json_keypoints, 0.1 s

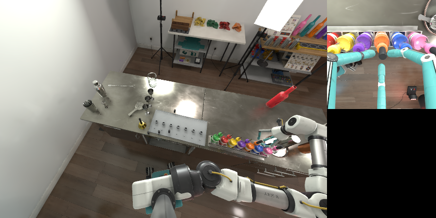R 157 -745 263, -1 -1 -100, -82 -57 1, 27, tips 0 -21 199, 17 10 199, -17 10 199. Base. Camera 35 -27 1145, 49 -8 -87, -17 -98 -1
{"arm": {"points": [158.0, -744.0, 383.4, 176.6, -732.0, 263.1, 137.5, -758.9, 263.7], "thumb": [0.0, -21.1, 198.6], "index": [17.4, 10.0, 199.1], "middle": [-16.5, 9.7, 199.5]}, "base": [0.0, 0.0, 0.000]}

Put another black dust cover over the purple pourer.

{"arm": {"points": [168.7, -719.3, 425.5, 190.3, -705.2, 305.1, 145.1, -736.4, 305.9], "thumb": [0.0, -24.0, 199.6], "index": [20.4, 11.7, 199.1], "middle": [-20.7, 11.9, 199.5]}}
